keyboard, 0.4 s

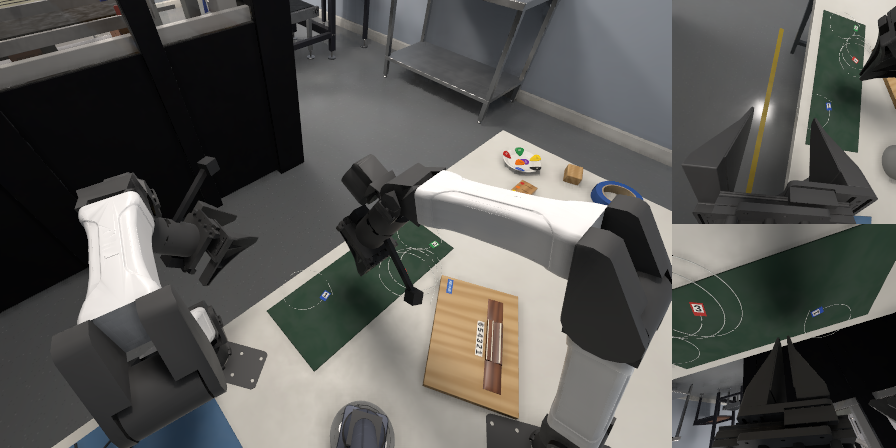R 56 563 355, -33 92 20, -77 -13 -63, 10. L -180 481 399, 51 76 41, 67 -5 -74, 75. Camera 642, 0 76 65, 100 0 0

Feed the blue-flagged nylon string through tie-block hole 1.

R> a55 f17 w14 k6 e8 l9
